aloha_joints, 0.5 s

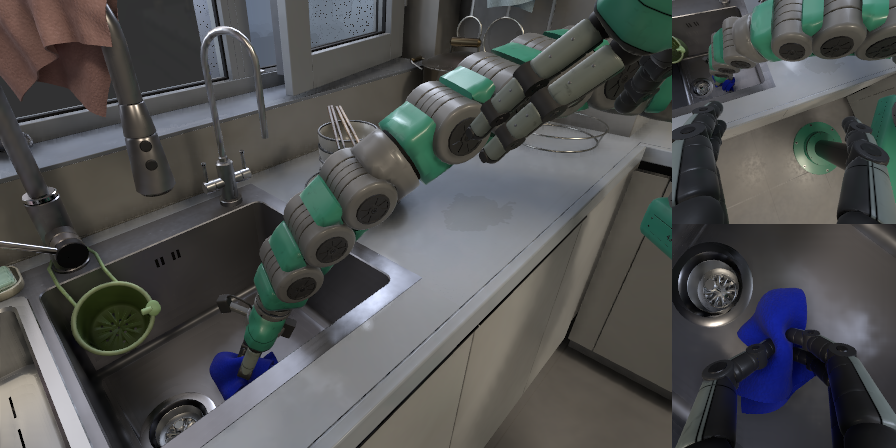R joints 12 27 -17 10 -9 12 123, 875 -91 647, 41 -3 -91, -8 -100 0, 9, tips 0 -16 144, 12 10 146, -12 12 144. L joints -16 0 17 25 -4 20 35, 512 40 1116, 16 -55 -82, -92 -37 7, 126, tips 0 75 145, 12 -74 147, -12 -74 147. Camera 691 375 1225, 3 -85 -53, -100 -2 -3
[-0.275, 0.006, 0.302, 0.442, -0.073, 0.351, 0.603, 1.00, 0.000, 0.075, 0.145, 0.012, -0.074, 0.147, -0.012, -0.074, 0.147, 0.214, 0.468, -0.296, 0.175, -0.153, 0.211, 2.146, 0.07, 0.000, -0.016, 0.144, 0.012, 0.010, 0.146, -0.012, 0.012, 0.144]

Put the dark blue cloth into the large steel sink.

[-0.275, 0.006, 0.302, 0.442, -0.073, 0.351, 0.603, 1.00, 0.000, 0.075, 0.145, 0.012, -0.074, 0.147, -0.012, -0.074, 0.147, 0.217, 0.464, -0.298, 0.177, -0.140, 0.210, 2.136, 0.34, 0.000, -0.035, 0.146, 0.012, 0.033, 0.146, -0.012, 0.035, 0.146]
